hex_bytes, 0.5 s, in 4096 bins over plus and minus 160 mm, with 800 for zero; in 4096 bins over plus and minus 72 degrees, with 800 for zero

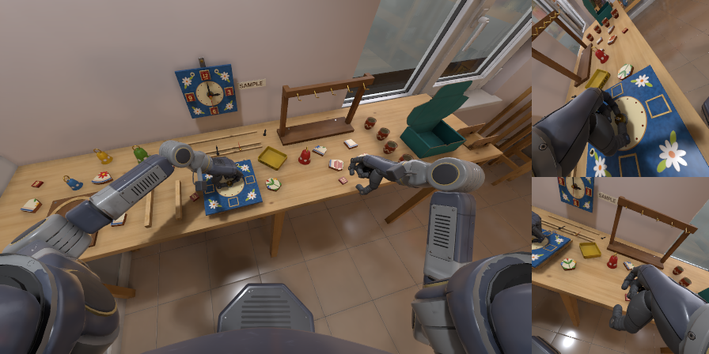R 266 497 330, -34 94 -1, -18 -6 98, 19, tips 17 23 107, 17 71 107, 6 43 74, -9 40 66, -21 39 59. L -133 601 388, -1 100 0, -89 -1 -45, 7, tips 18 -32 106, 18 -63 107, 6 -45 63, -10 -42 57, -22 -41 51. Base. Head 0 55. Camera 1488, 0 82 57, 100 0 0

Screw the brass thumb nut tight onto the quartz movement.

800800800800800800CD480080080080080080080080080080080080080080080080A7E17EE80A7F1E31ECB80284C8177F37A38228008008008008008007F7800801800800800800800
